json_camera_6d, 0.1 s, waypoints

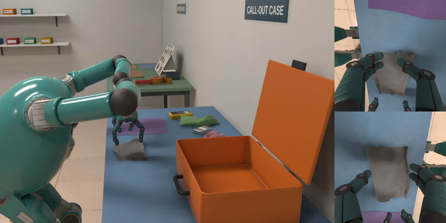R -164 123 1584, 4 96 27, -99 7 -12, 84, tips 0 -51 146, 12 50 147, -12 51 147. L -200 79 1741, 4 96 27, 99 -8 14, 30, tips 0 24 145, 12 -23 147, -12 -23 147. Base. Camera 1419, -1 -96 -27
{"right": {"position": [-0.164, 0.123, 1.584], "rotation": [0.139, 0.260, -0.955, -0.990, 0.073, -0.124], "gripper": 0.084, "thumb": [0.000, -0.051, 0.146], "index": [0.012, 0.050, 0.147], "middle": [-0.012, 0.051, 0.147]}, "left": {"position": [-0.200, 0.079, 1.741], "rotation": [-0.155, -0.261, 0.953, 0.987, -0.085, 0.137], "gripper": 0.030, "thumb": [0.000, 0.024, 0.145], "index": [0.012, -0.023, 0.147], "middle": [-0.012, -0.023, 0.147]}, "base": [0.000, 0.000, 0.000]}

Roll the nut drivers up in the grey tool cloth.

{"right": {"position": [-0.156, 0.117, 1.588], "rotation": [0.140, 0.262, -0.955, -0.985, 0.131, -0.108], "gripper": 0.085, "thumb": [0.000, -0.051, 0.146], "index": [0.012, 0.051, 0.147], "middle": [-0.012, 0.051, 0.146]}, "left": {"position": [-0.196, 0.073, 1.749], "rotation": [-0.154, -0.261, 0.953, 0.983, -0.135, 0.122], "gripper": 0.030, "thumb": [0.000, 0.025, 0.145], "index": [0.012, -0.023, 0.147], "middle": [-0.012, -0.023, 0.147]}, "base": [0.000, 0.000, 0.000]}
